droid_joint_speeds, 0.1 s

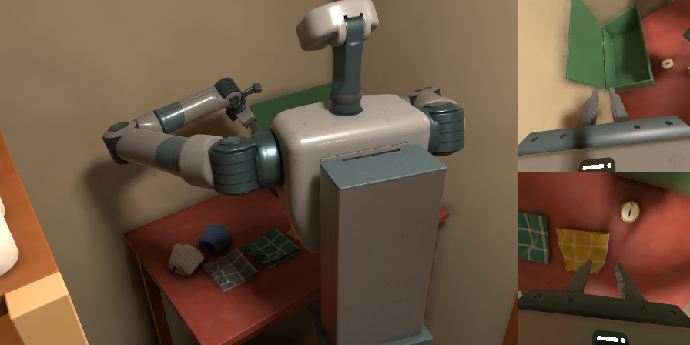R joints 74 32 -98 119 -104 85 68, 447 -118 87, -11 -4 -99, 35 -94 0, 56. L joints 79 39 -76 116 -125 68 1, 688 78 318, 58 -37 -72, -81 -32 -49, 25. Torso joints 794. Base. Camera -766 358 980, 85 -17 -50, -24 -97 -7

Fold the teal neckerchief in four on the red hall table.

[0.00, 0.00, 0.00, 0.00, 0.00, 0.00, 0.00, 0.57, -0.01, 0.08, 0.09, 0.18, 0.29, 0.29, 0.46, 0.80, 0.000, 0.000, 0.000, 0.00]
